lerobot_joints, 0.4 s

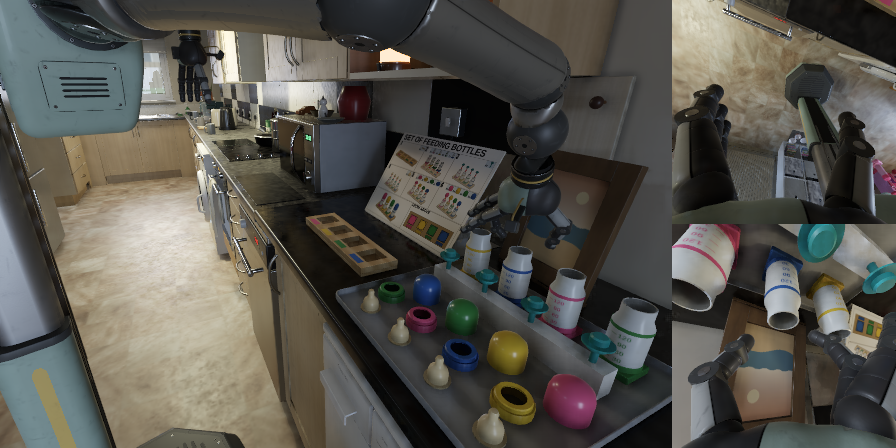R joints 76 70 -90 70 -47 7 -13, 640 -549 1065, 47 13 -87, -26 97 0, 64, tips 0 -45 145, 23 102 129, 0 37 146, -23 102 129. L joints 155 61 -131 135 -84 32 -115, 366 312 1298, 0 0 -100, 0 -100 0, 126, tips 0 76 145, 23 -74 147, 0 -74 147, -23 -74 147. Torso joints 928. Base. Camera -18 -794 1331, 59 72 -37, 77 -63 0
{"right_j1.pos": 76.1, "right_j2.pos": 69.6, "right_j3.pos": -90.5, "right_j4.pos": 70.3, "right_j5.pos": -47.0, "right_j6.pos": 6.9, "right_j7.pos": -12.7, "right_grip.pos": 50, "right_thumb_x.pos": 0.0, "right_thumb_y.pos": -44.8, "right_thumb_z.pos": 144.7, "right_index_x.pos": 23.0, "right_index_y.pos": 102.2, "right_index_z.pos": 129.0, "right_middle_x.pos": 0.0, "right_middle_y.pos": 36.6, "right_middle_z.pos": 146.4, "right_ring_x.pos": -23.0, "right_ring_y.pos": 102.1, "right_ring_z.pos": 129.0, "left_j1.pos": 155.4, "left_j2.pos": 61.4, "left_j3.pos": -131.4, "left_j4.pos": 135.5, "left_j5.pos": -84.1, "left_j6.pos": 32.2, "left_j7.pos": -115.1, "left_grip.pos": 100, "left_thumb_x.pos": 0.0, "left_thumb_y.pos": 75.7, "left_thumb_z.pos": 144.9, "left_index_x.pos": 23.0, "left_index_y.pos": -74.1, "left_index_z.pos": 146.5, "left_middle_x.pos": 0.0, "left_middle_y.pos": -74.1, "left_middle_z.pos": 146.5, "left_ring_x.pos": -23.0, "left_ring_y.pos": -74.1, "left_ring_z.pos": 146.5, "t1.pos": 928.4, "forward.pos": 0.0, "left.pos": 0.0, "turn_left.pos": 0.0}

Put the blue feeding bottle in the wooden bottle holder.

{"right_j1.pos": 76.1, "right_j2.pos": 69.7, "right_j3.pos": -90.5, "right_j4.pos": 70.4, "right_j5.pos": -46.8, "right_j6.pos": 6.7, "right_j7.pos": -12.7, "right_grip.pos": 42, "right_thumb_x.pos": 0.0, "right_thumb_y.pos": -35.7, "right_thumb_z.pos": 144.9, "right_index_x.pos": 23.0, "right_index_y.pos": 102.2, "right_index_z.pos": 128.9, "right_middle_x.pos": 0.0, "right_middle_y.pos": 33.6, "right_middle_z.pos": 146.4, "right_ring_x.pos": -23.0, "right_ring_y.pos": 102.2, "right_ring_z.pos": 129.0, "left_j1.pos": 156.8, "left_j2.pos": 61.3, "left_j3.pos": -133.4, "left_j4.pos": 135.3, "left_j5.pos": -84.0, "left_j6.pos": 31.9, "left_j7.pos": -116.0, "left_grip.pos": 100, "left_thumb_x.pos": 0.0, "left_thumb_y.pos": 75.8, "left_thumb_z.pos": 144.8, "left_index_x.pos": 23.0, "left_index_y.pos": -74.1, "left_index_z.pos": 146.5, "left_middle_x.pos": 0.0, "left_middle_y.pos": -74.1, "left_middle_z.pos": 146.5, "left_ring_x.pos": -23.0, "left_ring_y.pos": -74.1, "left_ring_z.pos": 146.5, "t1.pos": 929.2, "forward.pos": 0.0, "left.pos": 0.0, "turn_left.pos": 0.0}
